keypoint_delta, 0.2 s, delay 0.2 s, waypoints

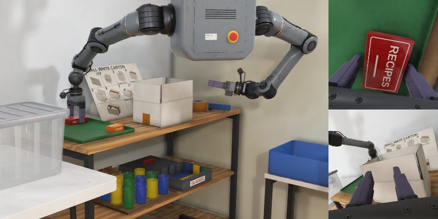R 238 339 2515, -97 -14 20, 17 16 97, 40. L -435 527 2503, 0 100 0, -69 0 73, 87. Base. Camera 551, 0 19 98, 100 -1 0

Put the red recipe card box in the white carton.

R500500500499500500499500500 L500499501514500483483501517 B500500500
